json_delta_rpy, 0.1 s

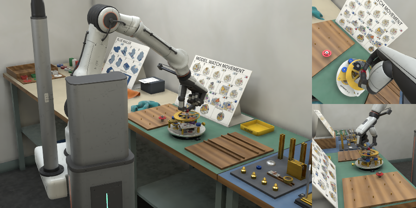R 218 -531 113, -6 13 -99, 38 -91 -15, 1, tips 25 50 155, 26 81 157, 9 64 89, -15 60 80, -31 60 72. Base. Camera -1591 372 872, 87 -36 -34, -38 -92 0

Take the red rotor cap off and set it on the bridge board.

{"arm": {"position": {"x": 0.1, "y": 0.2, "z": 3.4}, "grip": 0.00}}
